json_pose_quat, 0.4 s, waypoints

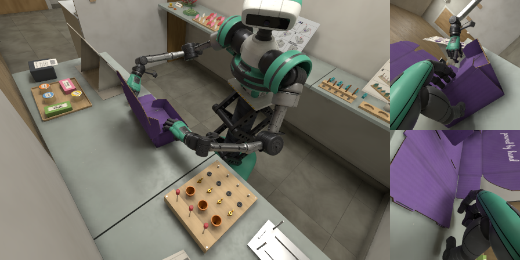R 644 -257 835, 57 -2 -82, 15 99 8, 30, tips 15 16 107, 16 78 108, 6 43 74, -10 40 66, -21 39 59. L 527 107 875, 24 -50 -83, -9 84 -54, 53, tips 15 -26 123, 21 -95 124, 3 -94 125, -13 -87 121, -27 -82 110. Base. Camera 779 671 1574, -37 -57 -73, -89 45 11
{"right": {"position": [0.644, -0.257, 0.835], "rotation": [0.298, 0.084, 0.951, 0.014], "gripper": 0.030, "thumb": [0.015, 0.016, 0.107], "index": [0.016, 0.078, 0.108], "middle": [0.006, 0.043, 0.074], "ring": [-0.010, 0.040, 0.066], "little": [-0.021, 0.039, 0.059]}, "left": {"position": [0.527, 0.107, 0.875], "rotation": [0.103, -0.079, 0.953, -0.273], "gripper": 0.053, "thumb": [0.015, -0.026, 0.123], "index": [0.021, -0.095, 0.124], "middle": [0.003, -0.094, 0.125], "ring": [-0.013, -0.087, 0.121], "little": [-0.027, -0.082, 0.110]}, "base": [0.000, 0.000, 0.000]}

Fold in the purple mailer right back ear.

{"right": {"position": [0.682, -0.217, 0.824], "rotation": [0.299, 0.077, 0.951, 0.010], "index": [0.015, 0.078, 0.108], "ring": [-0.010, 0.040, 0.065]}, "left": {"position": [0.527, 0.110, 0.862], "rotation": [0.095, -0.083, 0.956, -0.263], "gripper": 0.038, "thumb": [0.015, -0.027, 0.124], "index": [0.021, -0.084, 0.126], "middle": [0.004, -0.082, 0.125], "ring": [-0.013, -0.085, 0.121]}}
